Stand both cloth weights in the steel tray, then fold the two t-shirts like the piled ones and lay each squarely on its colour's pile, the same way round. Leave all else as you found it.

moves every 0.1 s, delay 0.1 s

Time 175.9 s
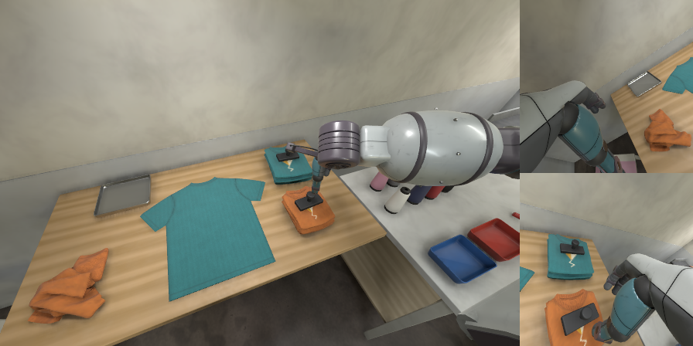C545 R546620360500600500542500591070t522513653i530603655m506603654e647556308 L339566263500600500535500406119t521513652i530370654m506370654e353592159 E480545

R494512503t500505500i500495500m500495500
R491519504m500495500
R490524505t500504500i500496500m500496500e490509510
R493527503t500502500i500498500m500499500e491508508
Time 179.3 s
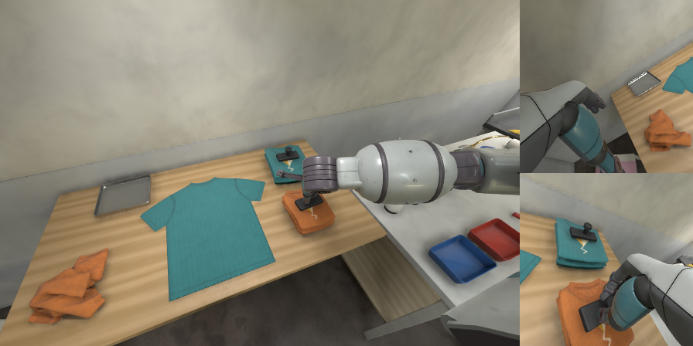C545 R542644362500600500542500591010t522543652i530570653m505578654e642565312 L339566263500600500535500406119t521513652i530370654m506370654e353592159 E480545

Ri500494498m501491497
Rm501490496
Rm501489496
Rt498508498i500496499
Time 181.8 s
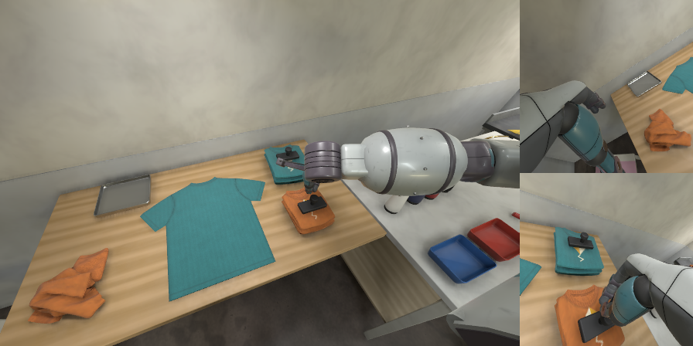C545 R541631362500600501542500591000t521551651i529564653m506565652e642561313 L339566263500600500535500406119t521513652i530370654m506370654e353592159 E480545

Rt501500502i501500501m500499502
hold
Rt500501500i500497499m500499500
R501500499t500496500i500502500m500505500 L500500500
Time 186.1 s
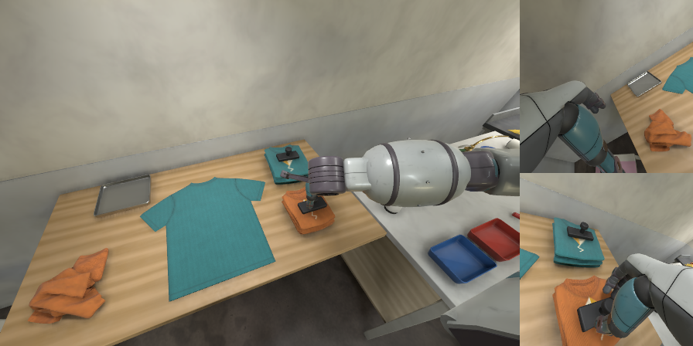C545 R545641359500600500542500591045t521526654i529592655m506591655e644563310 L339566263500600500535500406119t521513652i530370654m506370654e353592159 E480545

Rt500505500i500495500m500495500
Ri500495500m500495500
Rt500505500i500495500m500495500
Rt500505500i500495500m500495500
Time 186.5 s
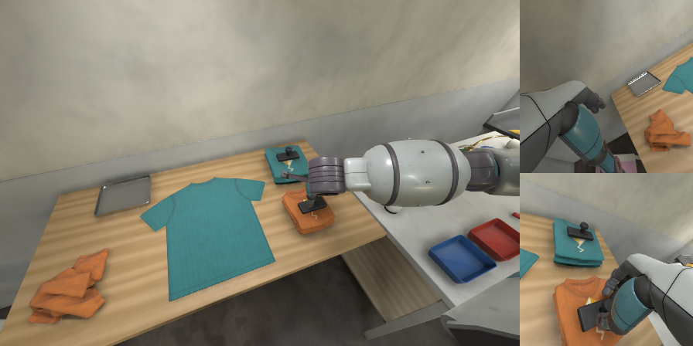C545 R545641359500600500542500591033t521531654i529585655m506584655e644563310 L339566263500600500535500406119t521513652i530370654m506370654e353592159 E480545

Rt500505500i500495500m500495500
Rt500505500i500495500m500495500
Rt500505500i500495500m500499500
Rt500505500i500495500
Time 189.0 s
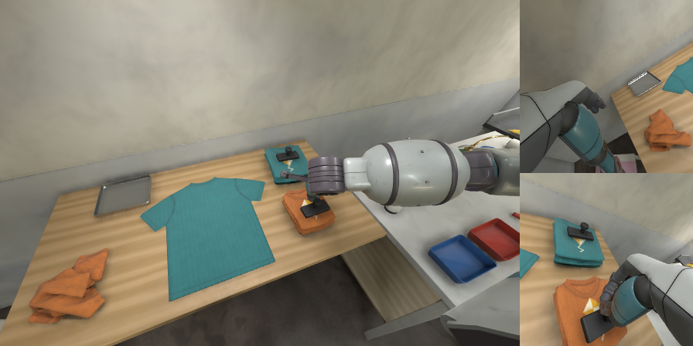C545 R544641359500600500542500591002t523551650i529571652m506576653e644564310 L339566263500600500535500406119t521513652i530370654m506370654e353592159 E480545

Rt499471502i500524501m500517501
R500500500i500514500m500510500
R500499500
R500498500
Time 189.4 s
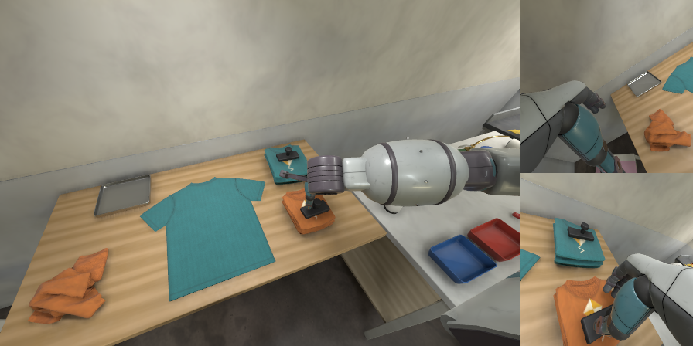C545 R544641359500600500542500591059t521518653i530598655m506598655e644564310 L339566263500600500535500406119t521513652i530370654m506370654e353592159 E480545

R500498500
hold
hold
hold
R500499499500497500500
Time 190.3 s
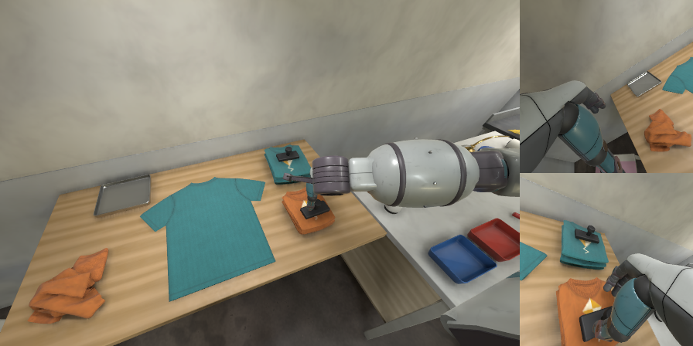C545 R544640358500600500530500595062t521517653i530599655m506599655e647562307 L339566263500600500535500406119t521513652i530370654m506370654e353592159 E480545

R502499497500484500500
R501499497500485501500
R502499497500485501500
R502499497500485501500
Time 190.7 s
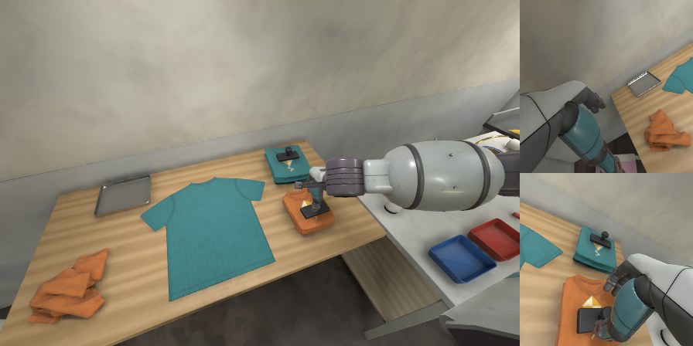C545 R545640357500600500504500600062t522517653i530599655m506599655e654557299 L339566263500600500535500406119t521513652i530370654m506370654e353592159 E480545

R502499497500485500500
R502499497500485500500
R502499498499485501500
R502499498499485501500
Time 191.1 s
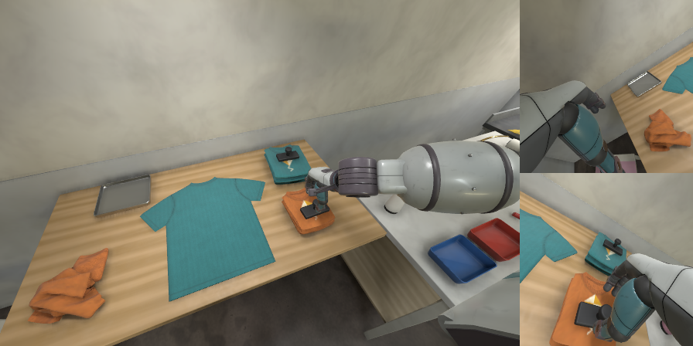C545 R546639355501600500481500598062t522517653i530599655m506599655e658553293 L339566263500600500535500406119t521513652i530370654m506370654e353592159 E480545

R502499497500484501500
R502499497500488501500
hold
R500500500500499500500
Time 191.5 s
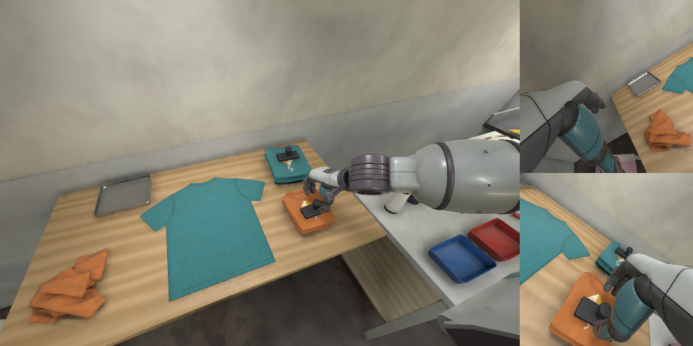C545 R546639354500600500462500593062t521517653i530599655m506599655e660550289 L339566263500600500535500406119t521513652i530370654m506370654e353592159 E480545

hold
hold
R500501499
R500503498
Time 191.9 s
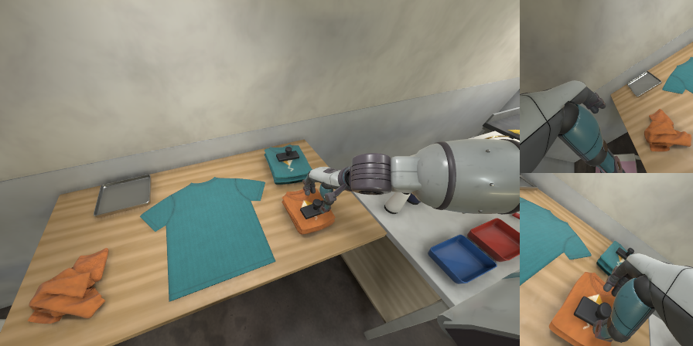C545 R546639354500600500462500593062t521517653i530599655m506599655e660550289 L339566263500600500535500406119t521513652i530370654m506370654e353592159 E480545

R500504497
R500504497
R500504497
R500505497
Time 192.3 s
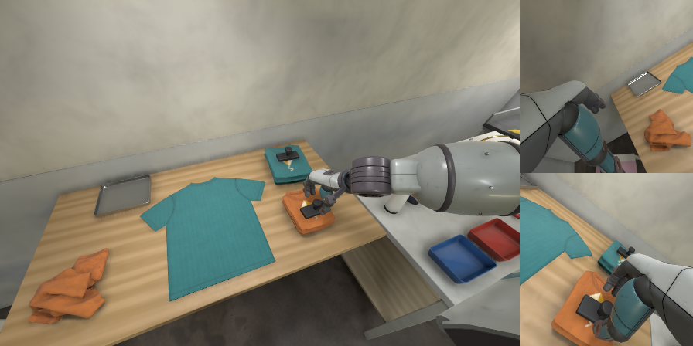C545 R546640353500600500462500593062t521517653i530599655m506599655e660550289 L339566263500600500535500406119t521513652i530370654m506370654e353592159 E480545

R500505498
R500505498
R500506499
R500506500
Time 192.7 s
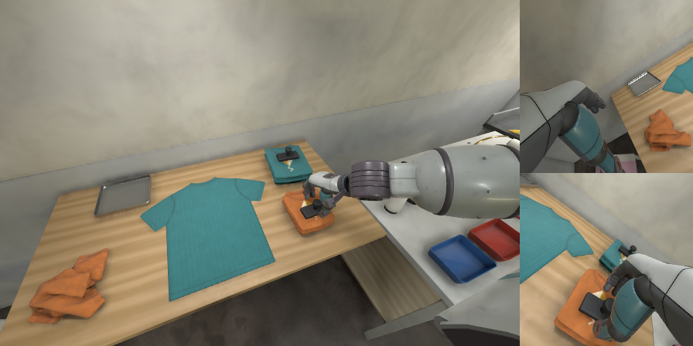C545 R546642352500600500462500593062t521517653i530599655m506599655e660551289 L339566263500600500535500406119t521513652i530370654m506370654e353592159 E480545

R500506500
R500505500
R501505500
R501506500
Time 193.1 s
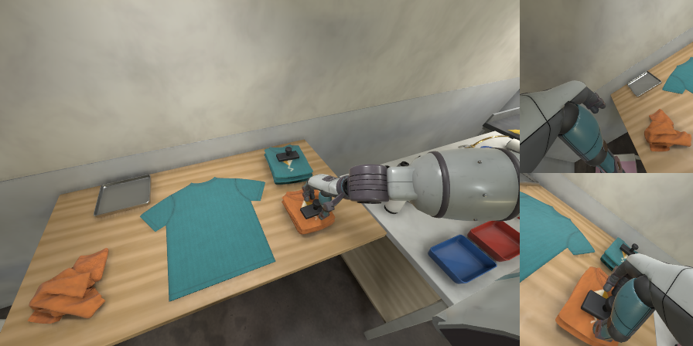C545 R546645352500600500462500593062t521517653i530599655m506599655e660552290 L339566263500600500535500406119t521513652i530370654m506370654e353592159 E480545

R500506500
R499506500
R500506500
R500506500
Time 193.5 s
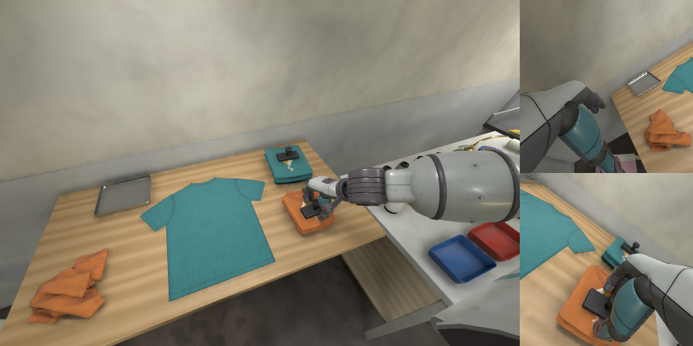C545 R546647352500600500462500593062t521517653i530599655m506599655e659553291 L339566263500600500535500406119t521513652i530370654m506370654e353592159 E480545

R500505500
R500504500
R500503500
hold
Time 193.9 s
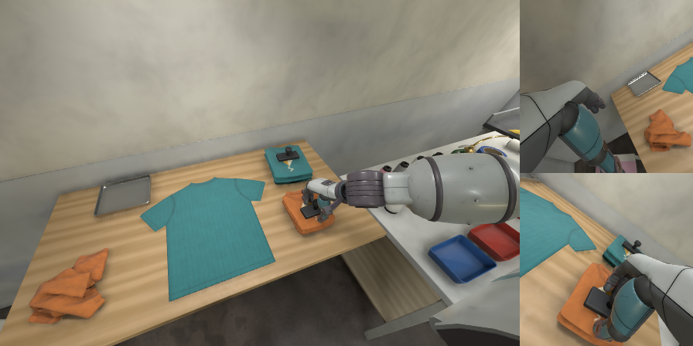C545 R547650352500600500462500593062t521517653i530599655m506599655e659553291 L339566263500600500535500406119t521513652i530370654m506370654e353592159 E480545

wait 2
Rt500504500i500497500m500497500
Rt500506500i500495500m500495500
Ri500495500m500495500
Rt500504500i500495500m500495500
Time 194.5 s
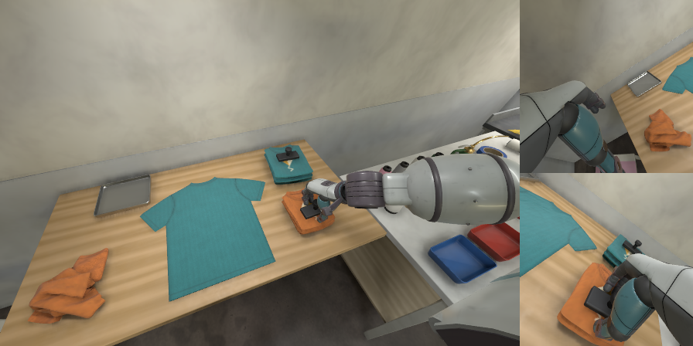C545 R547650352500600500462500593054t522521653i530595655m506596655e659554291 L339566263500600500535500406119t521513652i530370654m506370654e353592159 E480545

Rt500503500i500499500m500495500
Rt500503500m500501500
Rt500503500m500501500
Rt500503501
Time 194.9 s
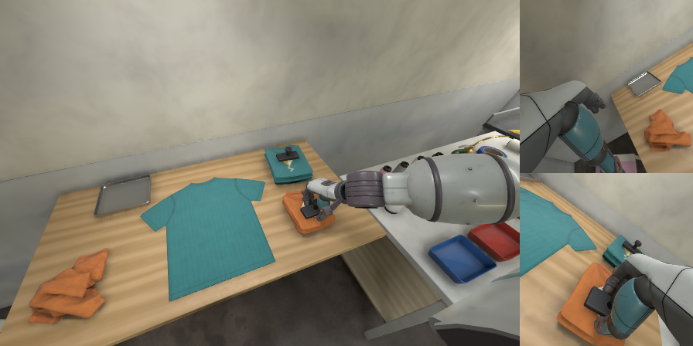C545 R547650352500600500462500593049t522525653i530594655m506594655e659554291 L339566263500600500535500406119t521513652i530370654m506370654e353592159 E480545

Rt500503500
Rt500504500
Rt499505500
hold
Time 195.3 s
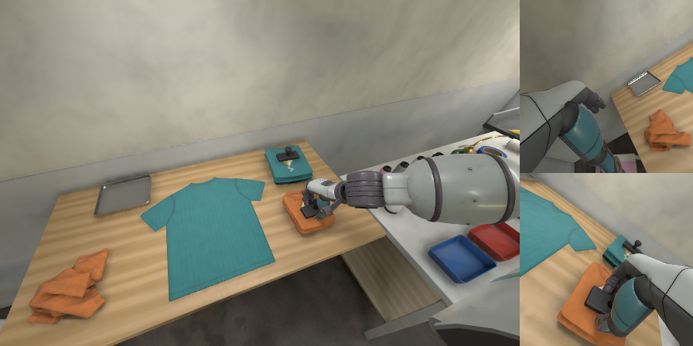C545 R547650352500600500462500593045t522529653i530594655m506595655e659554291 L339566263500600500535500406119t521513652i530370654m506370654e353592159 E480545

Rt500503500
R500500500t500504500
Rt500503499i500497499m500498499
Rt501513497i500490499m500494499
Rt502523493i500483497m500491498
Rt502527492i500481497m500490498
Ri500482496
Ri500482496m500490498
hold
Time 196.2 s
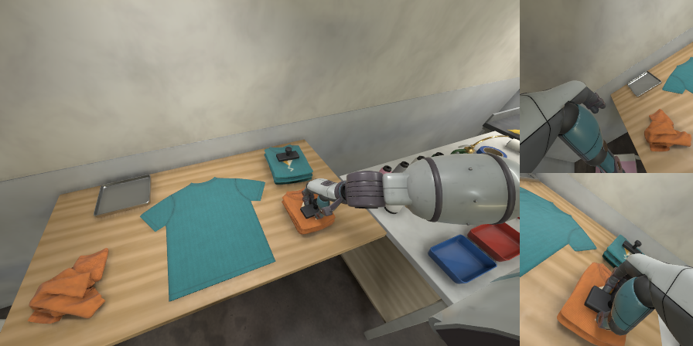C545 R546650352500600500462500593039t521533653i530592654m506592655e659554291 L339566263500600500535500406119t521513652i530370654m506370654e353592159 E480545

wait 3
R500495500
R500489500
R499481500
R498476500
R495475501
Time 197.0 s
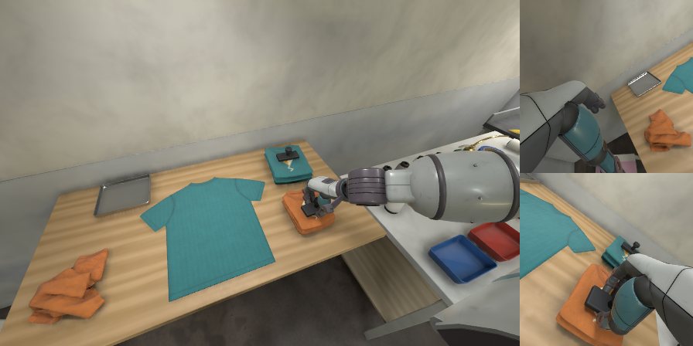C546 R546645352500600500462500593039t521532653i530592654m506592655e660551289 L339566263500600500535500406119t521513652i530370654m506370654e353592159 E480545

R492474501
R488476502e495497508
R486481503
R487486503
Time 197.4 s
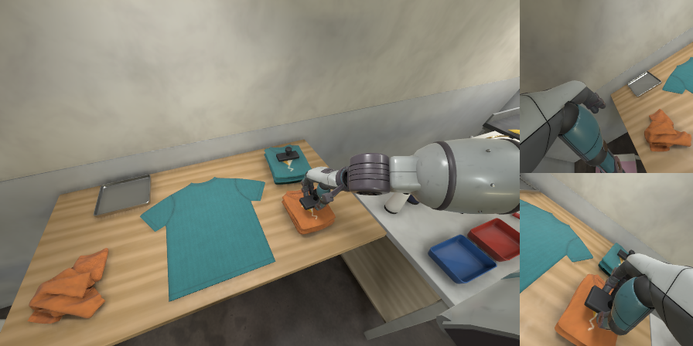C545 R543635353500600500462500593039t521532653i530592654m506592655e658550292 L339566263500600500535500406119t521513652i530370654m506370654e353592159 E480545

R491490501
R496494501
R499497500500500500500
hold
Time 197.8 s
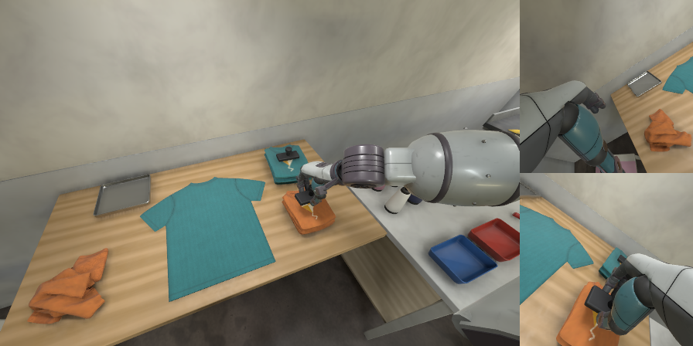C545 R539632353500600500462500593039t521532653i530592654m506592655e657551294 L339566263500600500535500406119t521513652i530370654m506370654e353592159 E480545

hold
hold
B501504500
B503510500
B505517500
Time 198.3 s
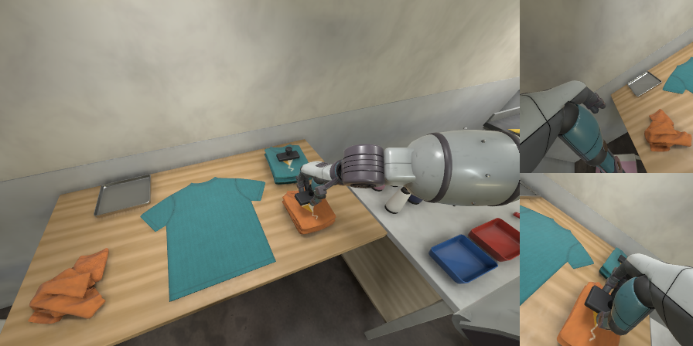C545 R539632353500600500462500593039t521532653i530592654m506592655e656551294 L339565263499600500535500406119t521513652i530370654m506370654e352592159 E480545

B507524500
B508529500
B509532500
B510533500
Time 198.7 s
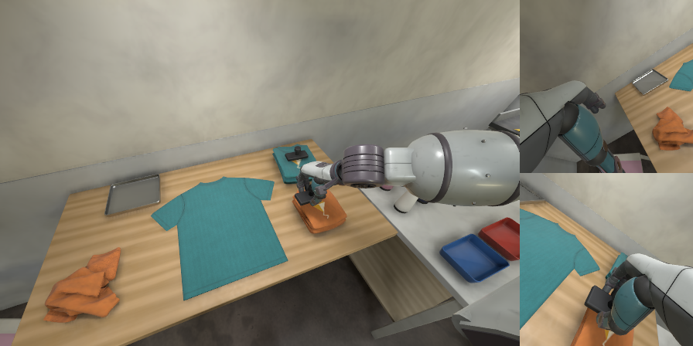C545 R539632353500600500462500593039t521532653i530592654m506592655e658551294 L339566263500600500535500406119t521513652i530370654m506370654e353592159 E480545

B510533500
B509531499
B508527499
B506522500
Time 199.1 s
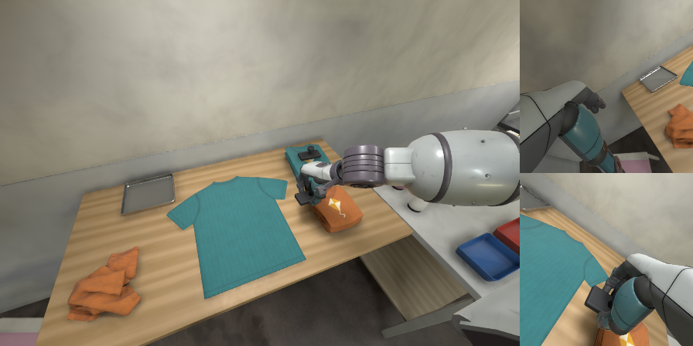C545 R540632353500600500462500593039t521532653i530592654m506592655e658551294 L339566263500600500535500406119t521513652i530370654m506370654e353592159 E480545

B504516500
B502509500
hold
hold
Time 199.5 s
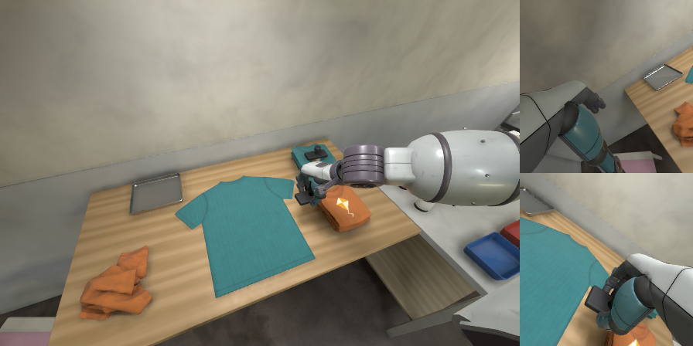C545 R540632353500600500462500593039t521532653i530592654m506592655e658551294 L339566263500600500535500406119t521513652i530370654m506370654e354592159 E480545

hold
Rt503527492m501490497
hold
hold
